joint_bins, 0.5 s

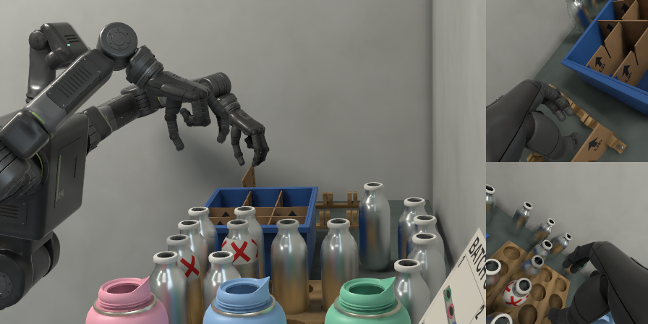R joints 133 68 -79 105 -96 88 -144, 499 -341 1125, 18 0 -98, 98 0 18, 63, tips 15 8 124, 24 86 126, 6 86 125, -10 40 66, -21 39 59. L joints 131 75 -108 112 94 -61 14, 497 311 943, 1 -3 -100, -91 41 -2, 26, tips 15 -26 124, 21 -67 125, 4 -67 125, -9 -33 67, -20 -33 62. Torso joints 170. Base. Camera 778 -1748 1384, -14 97 -21, 99 13 -5

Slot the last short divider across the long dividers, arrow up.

128 128 128 128 128 128 128 167 128 128 128 128 128 128 128 128 128 128 128 128 128 128 128 129 155 132 135 90 103 176 69 128 128 128 128 128 128 128 128 128 128 128 128 128 128 128 128 128 128 128
